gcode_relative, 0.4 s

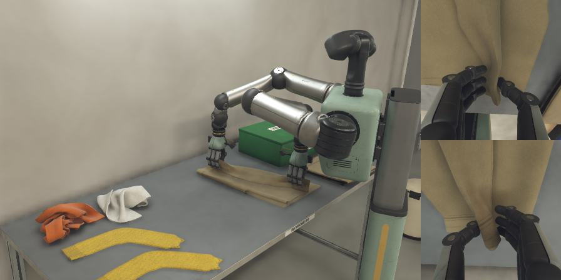R 629 -201 44, 0 0 -100, 22 98 0, 17, tips 0 -19 145, 23 16 147, 0 16 147, -23 16 147. L 241 -182 46, -2 -6 -100, -27 -96 7, 17, tips 0 18 145, 23 -16 147, 0 -16 146, -23 -16 146. Base. Camera -52 1475 814, 37 -86 -34, -92 -40 2

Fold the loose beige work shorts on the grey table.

T1 G91 G1 X-2.9 Y-6.8 Z-0.3 A0.0 B0.0 C0.0 S23.1
T1 M100 (thumb) 0.0 -3.6 -0.3
T1 M100 (index) 0.0 2.7 0.0
T1 M100 (middle) 0.0 2.8 0.0
T1 M100 (ring) 0.0 2.8 0.1
T2 G91 G1 X-2.8 Y-7.3 Z-0.3 A-1.4 B0.7 C0.0 S23.3
T2 M100 (thumb) 0.0 3.7 0.0
T2 M100 (index) 0.0 -2.7 0.0
T2 M100 (middle) 0.0 -2.7 0.0
T2 M100 (ring) 0.0 -2.8 0.0
